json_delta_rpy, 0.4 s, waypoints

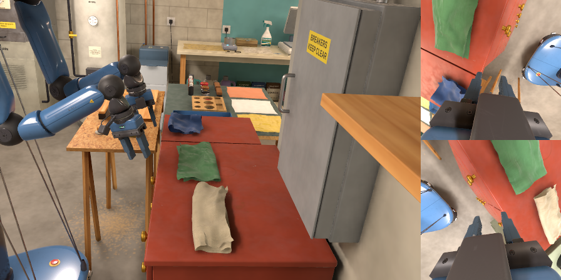R 513 -182 1002, 34 1 -94, 87 -37 31, 46. L 518 46 1010, 27 0 -96, -95 -18 -27, 40. Base. Camera 642 -1262 1530, 8 91 -40, 100 -6 6

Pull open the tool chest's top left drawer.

{"right": {"position": {"x": -9.2, "y": 36.8, "z": -27.0}, "rotation": {"roll": 8.0, "pitch": -3.1, "yaw": -18.5}, "grip": 0.54}, "left": {"position": {"x": 2.2, "y": 24.9, "z": -2.2}, "rotation": {"roll": -0.8, "pitch": 0.2, "yaw": 2.3}, "grip": 0.51}}
